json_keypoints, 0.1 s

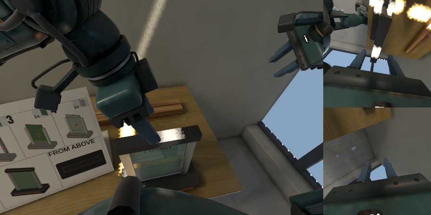R 407 -401 322, 50 -10 -86, 86 -7 51, 36. L 287 -28 306, 0 -34 -94, 100 1 0, 62. Base. Head -11 44. Camera 110 -16 515, 71 -14 -70, -19 -98 0
{"right": {"points": [347.3, -389.0, 425.1, 382.8, -399.4, 307.6, 431.2, -403.4, 336.0]}, "left": {"points": [286.4, 13.4, 418.8, 327.6, -27.3, 306.1, 246.0, -28.1, 306.0]}, "base": [0.0, 0.0, 0.000], "head": [-0.193, 0.769]}

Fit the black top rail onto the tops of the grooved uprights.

{"right": {"points": [347.2, -388.9, 425.2, 382.7, -399.4, 307.7, 431.1, -403.3, 336.1]}, "left": {"points": [285.9, 26.0, 465.5, 327.0, -14.5, 352.7, 245.5, -15.3, 352.7]}, "base": [-0.2, -0.1, 0.000]}
